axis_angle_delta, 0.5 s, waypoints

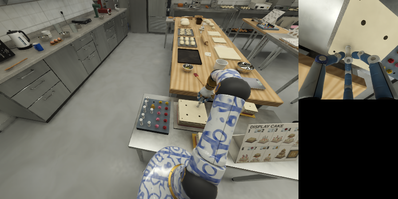R 607 -147 166, 0 1 -100, -1 100 1, 20, tips 0 -18 146, 16 10 146, -16 9 146. Base. Camera 17 165 800, 64 12 -76, 18 -98 0

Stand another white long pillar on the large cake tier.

position: 0.1 5.1 5.0; rotation: -0.85 0.53 -0.03 0.7; gripper: 3.9; thumb: 0.0 -1.0 0.1; index: 0.8 0.4 0.1; middle: -0.7 0.5 0.1
base: 0.0 0.0 0.0
